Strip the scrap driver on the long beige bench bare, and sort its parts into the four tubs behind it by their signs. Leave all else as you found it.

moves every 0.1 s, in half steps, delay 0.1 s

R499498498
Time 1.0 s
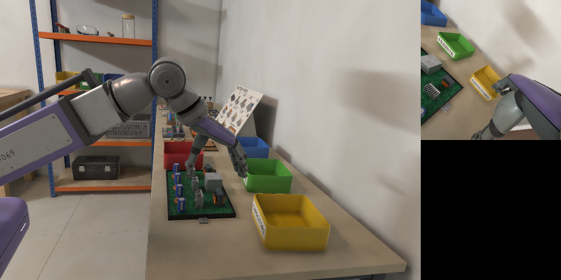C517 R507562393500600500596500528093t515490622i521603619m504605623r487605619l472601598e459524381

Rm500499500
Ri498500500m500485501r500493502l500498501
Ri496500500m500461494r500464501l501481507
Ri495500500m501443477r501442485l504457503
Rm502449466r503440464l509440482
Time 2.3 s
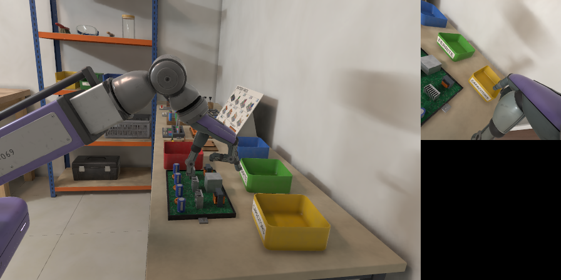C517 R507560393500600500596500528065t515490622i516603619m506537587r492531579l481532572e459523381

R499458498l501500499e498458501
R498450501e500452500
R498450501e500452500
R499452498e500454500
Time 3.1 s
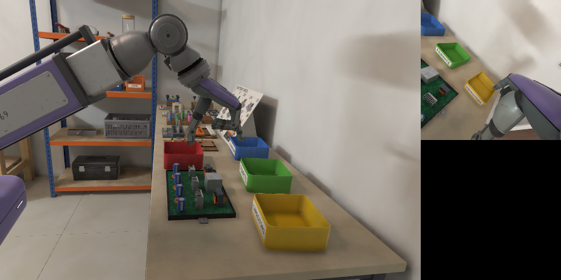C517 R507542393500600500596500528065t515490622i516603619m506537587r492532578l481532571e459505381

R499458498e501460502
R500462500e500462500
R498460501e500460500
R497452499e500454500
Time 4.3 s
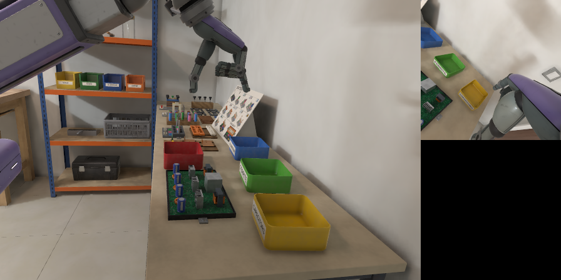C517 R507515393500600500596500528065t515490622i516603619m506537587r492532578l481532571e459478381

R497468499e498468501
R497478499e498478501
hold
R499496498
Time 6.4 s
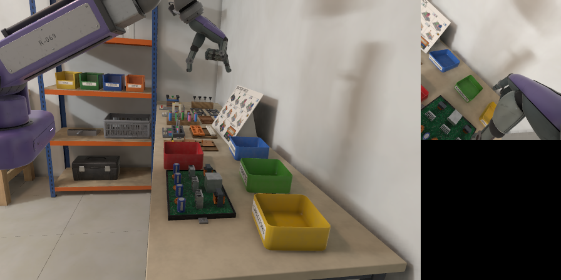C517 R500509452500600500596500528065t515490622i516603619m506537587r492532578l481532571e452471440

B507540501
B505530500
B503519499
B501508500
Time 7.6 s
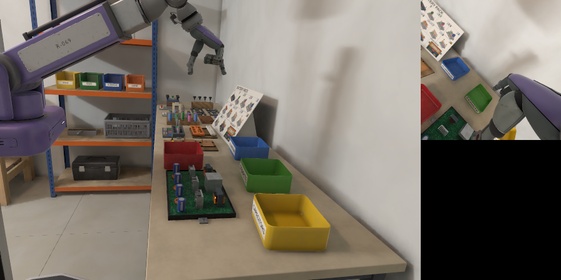C517 R500514472500600500593500536060t515494622i515600620m506537587r492532578l481532571e453475458

R534574493502462499500t500511500i500491502
R534572493499464498500t500505500i500496501
R534572493499464498500t500503500i500496501
R535574490500462500500t500502500
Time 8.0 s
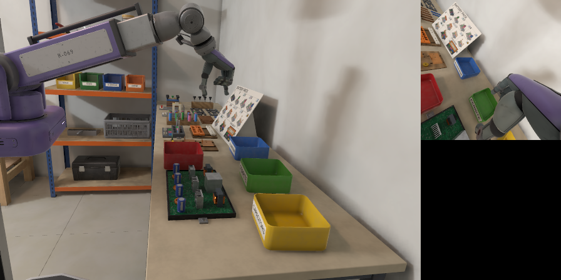C517 R507529471500600500580500560043t515505622i515590622m506537587r492532578l481532571e463487453

R534574488500462500500t500501500i499500500
R535574490500462500500t500509500i500489501m500499498r500499498l501500499
R532574489500462500500t500498500i500499500m500499500r500500499l501500500
R531574487500462500500t500501500i500497500
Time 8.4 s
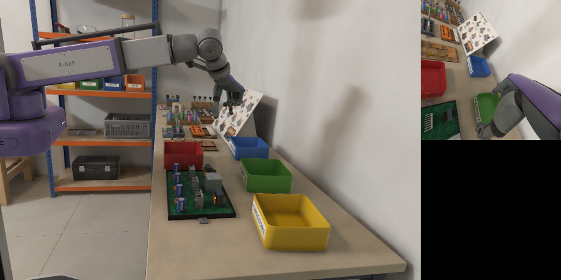C517 R515546469500600500561500580038t515508622i515586623m506536587r492531578l482532571e477500447

R531574487502462499500t500497500i500505500m500500501r500500501
R531574485500462500500
R526574479500462500500
R517572473500462500500
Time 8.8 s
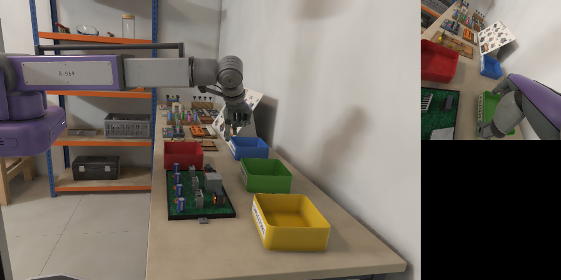C517 R522562466500600500536500593038t515508622i515586623m506536587r492531578l482532571e491513442

R498562464500462500500
R475550456499462498500
R449532456499462498500
R433520463500464500500
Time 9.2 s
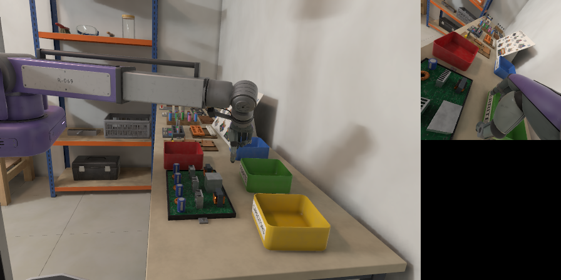C517 R522576459500600500508500600039t515508622i515587623m506536587r492531579l482532571e499525435

R437514474499470503500
R452514483498476501500
R474508494498486501500
R488502498
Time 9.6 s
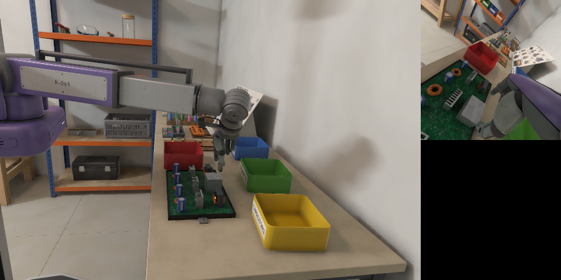C517 R510580453501600500485500599039t515508622i515587623m506536587r492531579l482532571e493529431

hold
hold
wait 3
R497496499
hold
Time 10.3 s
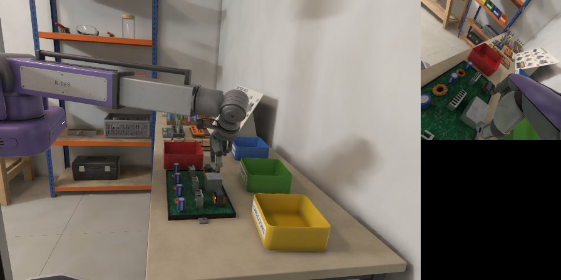C517 R509581453500600500483500599039t515508622i515587623m506536587r492531579l482532571e493529431

hold
hold
R498510501
R497524499
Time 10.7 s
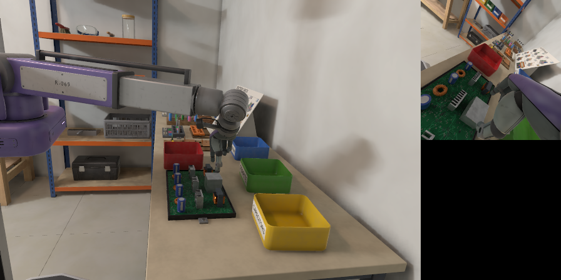C517 R509581453500600500483500599039t515508622i515587623m506536587r492531579l482532571e493529431

R497542499
R499554498
R499546498
R497530499
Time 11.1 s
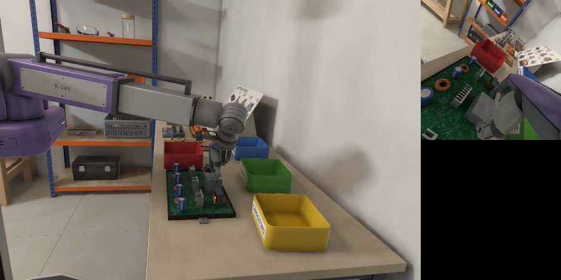C517 R509591453500600500483500599039t515508622i515587623m506536587r492531579l482532571e493536431

R497512499
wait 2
R498498501
Rt500503500i500499500
Rt500506500i500496501
Rt500505500i500495501
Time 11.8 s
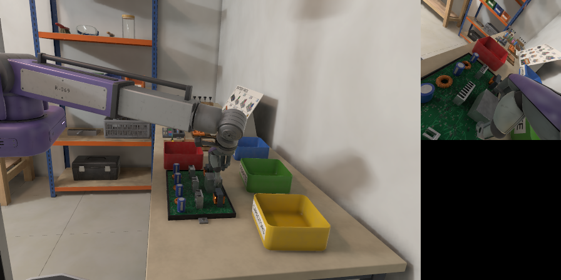C517 R509593453500600500483500599038t515508622i515587623m506536587r492531579l482532571e493540431

Rt500502500i500494500
hold
Ri500496500
Rt500501500i500494500
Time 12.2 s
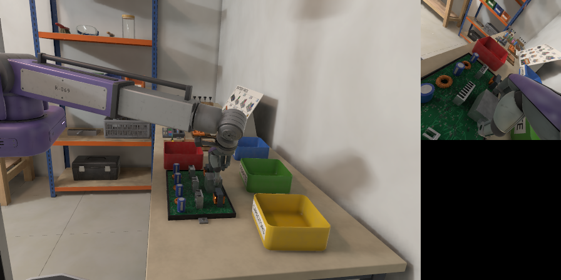C517 R509593453500600500483500599030t515513622i516581623m506536587r492531579l482532571e493540431

Rt500502500i500498500
Rt500504500
Rt500501500i500498500
Rt501515497i501483498m500500498r500499497l501500498
Rt502529492i503468494m500498496r500499496l501499496
Rt504538487i505458489m500498496r500499496l502499496
R499494498m500498496r500499496l502499496
R499490498503500501500t504539486i506458488m500498496r500499496l502500496
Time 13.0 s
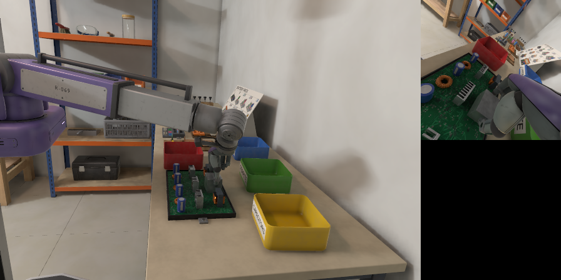C517 R509593453500600500483500599025t515516622i515577623m506534584r492530575l483531567e493540431

R499488498m500499496r500499496l501499496
R500482500i506459488m500499496r500499496l501499496
R500472500m500499496r500499496l500499496
R500460500m500499496r500499496
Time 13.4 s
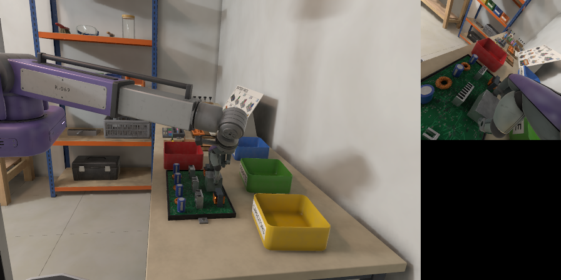C517 R509591453500600501483499599024t515516622i514577623m506533579r492529571l484530562e493538430

R497442499t503539485m500499496r500499496
R501428502500502500500m500499496r500499496l501501499
R524428522500510500500
R551438544500518500500t505539486m500500497r500500497l500501499
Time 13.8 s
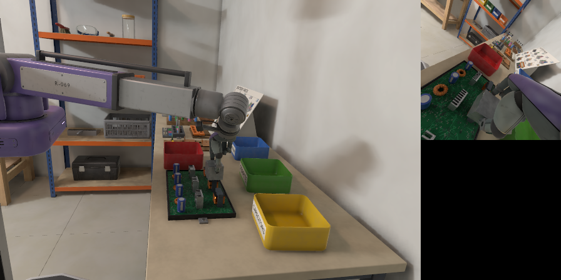C517 R509580453500600501484499599023t514516622i517577623m507531574r492528567l483530559e493529431

R570456560500522500500
R578470569500522500500
R582484574500522500500m500501498r500501498
R583488576501522497500
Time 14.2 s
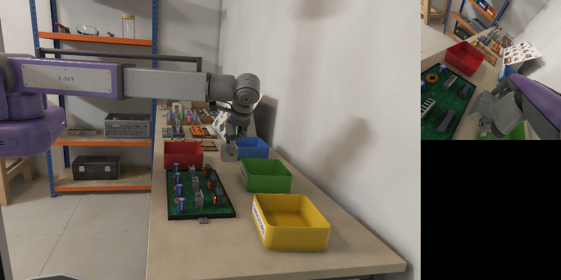C517 R523570465499600500498500600023t514516622i517577623m507531571r492528565l483531557e502520440

R581492577501522497500
R578494580501524497500
R575496582501526497500
R574498584501526497500t507539485r499500498l501500500
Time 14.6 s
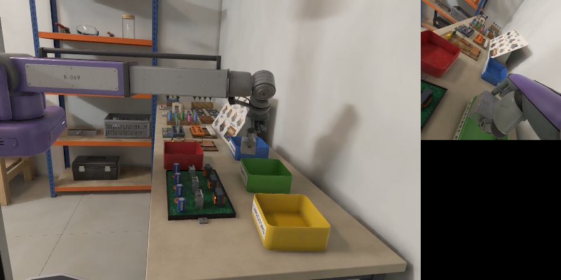C517 R540568481499600500514500599024t514516622i517577623m507532569r493529565l483531557e515519454

R569500588499528498500
R561500592500530500500
R550498596501532497500
R542498602501536497500
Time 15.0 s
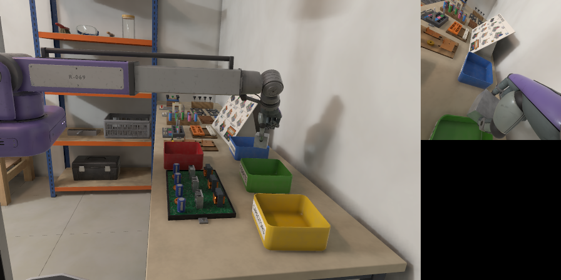C517 R555568500499600500534501594024t516516622i517577623m507532569r492528564l483531556e524518471

R524498605501538497500
R508498603501538497500
R494498600499538498500
R482500594499538498500
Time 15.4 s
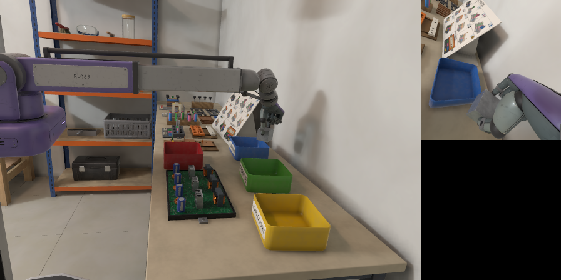C517 R561568522499600500557500582024t517516622i517577623m507532569r492528564l483531556e524518492

R476506579501532497500
R475514560502526499500
R483532537500522500500t503539486
R489550520500518500500
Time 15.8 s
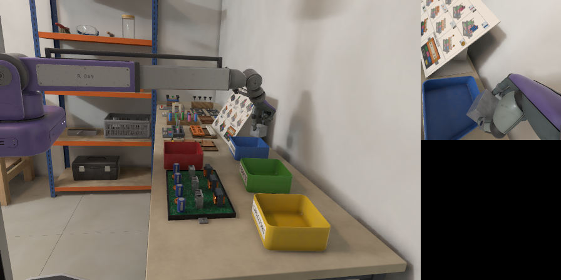C517 R557570539499600501575500566024t517516622i517577623m507532569r492528564l483531556e515520510

R494560507
R496560502
R499562498
R499558498
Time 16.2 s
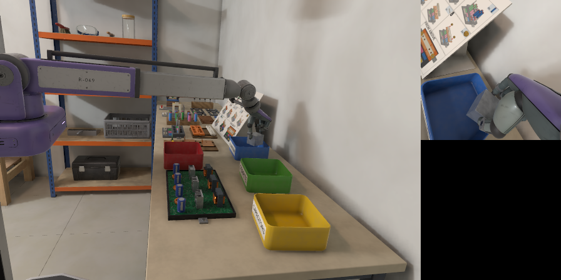C517 R556582543499600500580500560024t516516622i517577623m507532569r492528564l483531556e512530514

R498550496
R498536496
R497520497
hold
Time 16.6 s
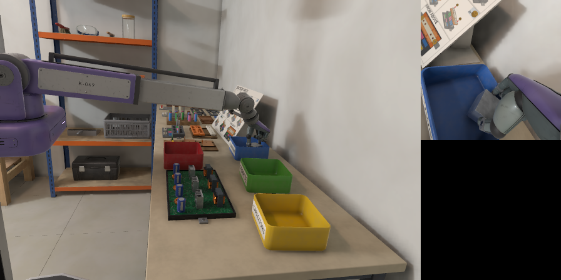C517 R556593542499600500580500560024t516516622i517577623m507532569r492528564l483531556e512540514

hold
R499496498
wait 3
R500496496
hold
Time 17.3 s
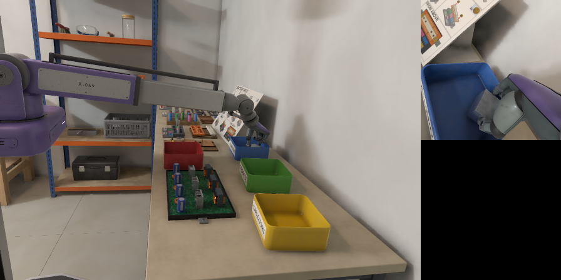C517 R556594542499600500580500560024t516516622i517577623m507532569r492528564l483531556e512541514

R499496498
hold
hold
R499498498t501521495i501478496r500500499l500500501
R499500498499500498500t501500500i500501500r500500501l500500501
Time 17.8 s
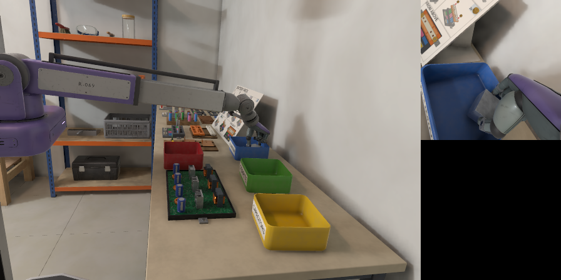C517 R556594542499600500580500560024t516516622i517577623m507532569r492528564l483531556e512541514

Rt500499500r499500500l501500500
Rr500500499l501500500
Rt500500499i501500500r500500499
R498490496
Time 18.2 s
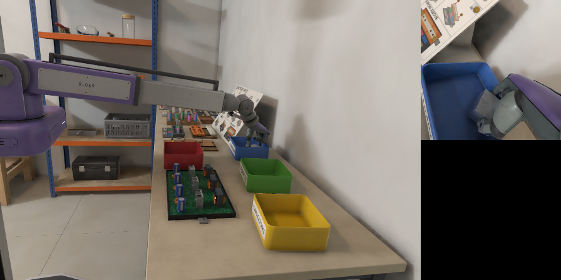C517 R556594542500600500580500560028t516513622i516580623m507532569r492528565l483531557e512541514

R498472496t500496500i500504500m500500501r500500501l500500501
R493456494500498500500t499492500i499509499m500501508r500501506l500500505
R472452473500488500500t499493500m500502509l500499507
R447458446500476500500t499498500i499504499m500502509r499503507l500501507
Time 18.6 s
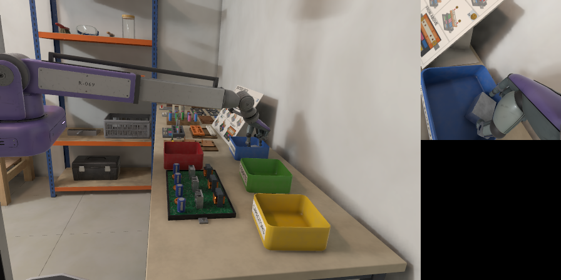C517 R556589542500600500580500560034t516509622i517584623m507532572r492528566l483531558e512537513

R434468428502468499500t499501500i499499500m500503509r499502507
R426482420501464502500t499502500m500502507r499502506l500501503
R423492419501464502500m500502506l500501502
R421496418501464502500r500500502l500501506
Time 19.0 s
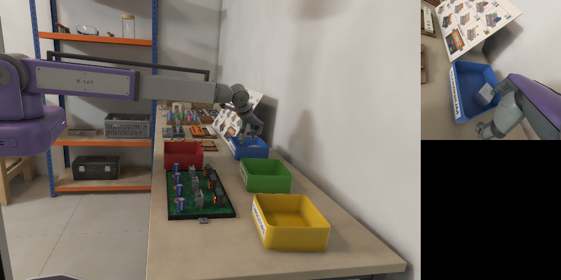C517 R543583529501600500566499575039t515507622i515587623m507535584r491531576l483531565e503531498

R421498418500464500500
R423500417498462501500r500500501l500501502
R423500417499462503500l500501502
R421500418501464502500
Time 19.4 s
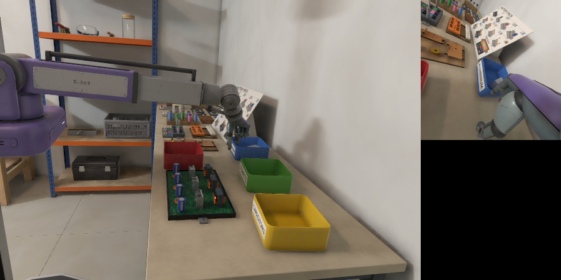C517 R527583512501600500543499590038t515508622i515587623m507536587r491531578l482532569e493531481

R422500420501464502500
R421500418499464503500l500500501
R423500419499464503500
R423502419499464503500
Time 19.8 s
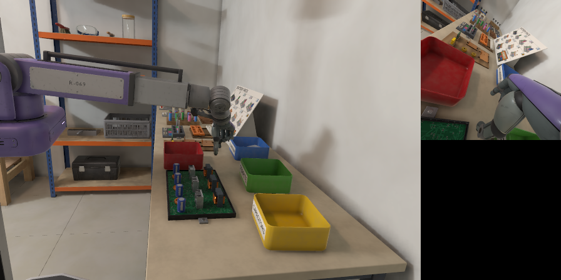C517 R510583495501600501518499598038t515508622i515587623m507536587r491532579l482532570e483531465

R423504419499464503500
R427512422499464503500
R446536442499472503500
R467558466498480501500
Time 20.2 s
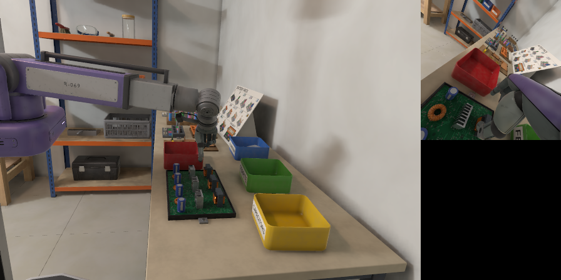C517 R495584478501600501492499600038t515508622i515587623m507536587r491532579l482532570e475532451

R485556485498488501500
R495538493
R499518498
hold
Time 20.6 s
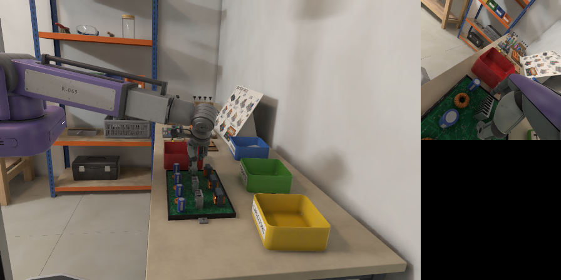C517 R490595474501600501483500598038t515508622i515587623m507536587r491532579l482532570e474540448

hold
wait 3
R498500501
hold
hold
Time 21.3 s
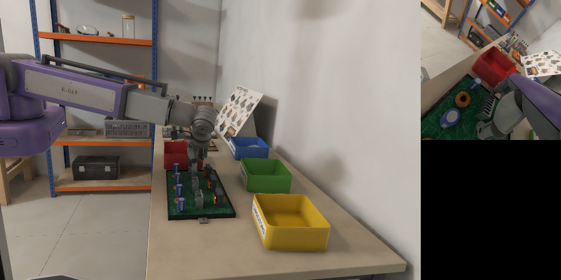C517 R490595474500600500483500599038t515508622i515587623m507536587r491532579l482532570e474541449

hold
Rt500502500i500497500
Rt500504500i499495500
Ri499495500
Ri500493500
Ri500492500
Rt500501500
